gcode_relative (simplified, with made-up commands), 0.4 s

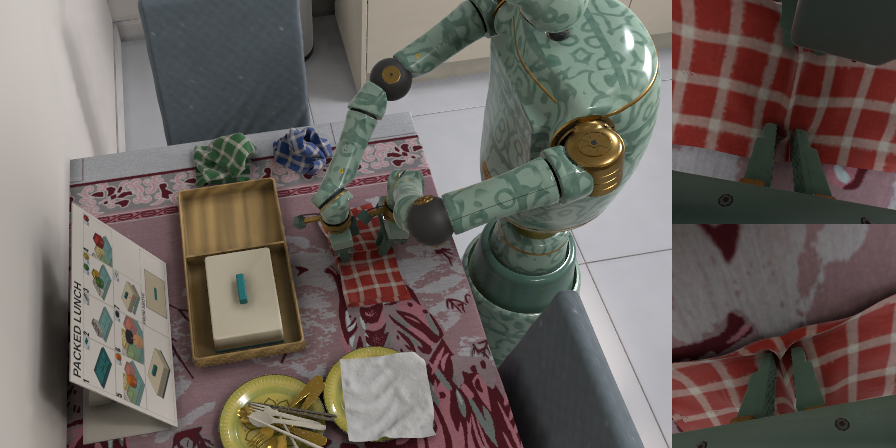R 484 25 15, -12 0 -99, 2 -100 0, 17. L 391 23 16, 23 0 -97, 2 -100 0, 17. Base. Camera 697 1174 1629, -10 -61 -79, -98 19 -1

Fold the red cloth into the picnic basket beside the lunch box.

T1 G91 G1 X-0.3 Y0.8 Z-0.9 A0.0 B-0.2 C0.0 S10.8
T2 G91 G1 X0.1 Y0.1 Z0.8 A0.0 B0.0 C0.0 S10.7
